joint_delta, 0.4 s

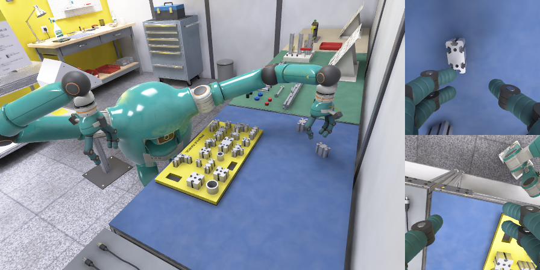R joints 157 89 -74 122 -48 108 112, 357 -218 211, 0 1 -100, -79 62 0, 67, tips 0 -43 146, 12 41 147, -12 41 147. L joints 114 103 -66 76 -80 104 -93, 506 541 98, -1 0 -100, -11 -99 1, 36, tips 0 27 145, 12 -26 147, -12 -26 146. Torso joints 256. Base. Camera 1081 -128 655, -79 27 -55, 39 91 -11

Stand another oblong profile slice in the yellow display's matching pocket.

R500500500500500500500501t500500500i500500500 L515470445429485462500499t500500500i500500500m500500500 B500500500
